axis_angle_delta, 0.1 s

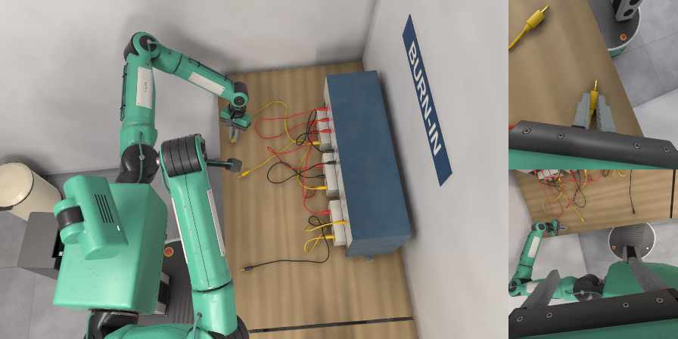R 314 146 650, -3 26 -97, 11 -96 -26, 110. L 285 550 16, -17 -39 -91, -91 41 -1, 11. Base. Camera 529 -246 1611, -9 38 -92, 100 5 -8

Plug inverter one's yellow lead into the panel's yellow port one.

right position: 0.0 0.0 0.0
left position: 0.0 0.0 -0.1; rotation: 0.59 0.69 -0.42 0.1; gripper: 0.0
base: 0.0 0.0 0.0
